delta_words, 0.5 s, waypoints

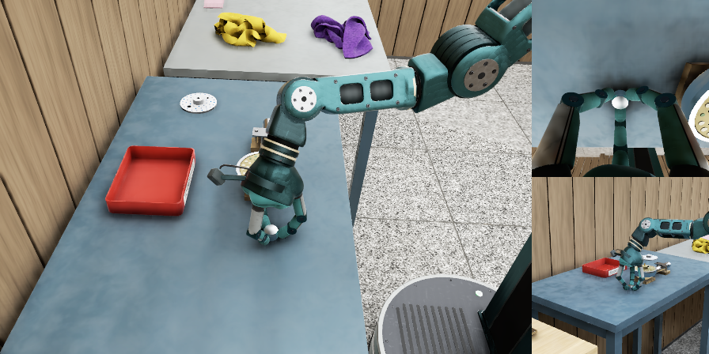R 21 590 543, 0 100 0, 54 0 84, 22, tips 0 -20 152, 16 9 151, -17 10 151. Base. Camera 606, 1 65 76, 100 -2 0

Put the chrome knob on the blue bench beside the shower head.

R away 1 tipaway 0 open 13t500491500i508505500m492505500
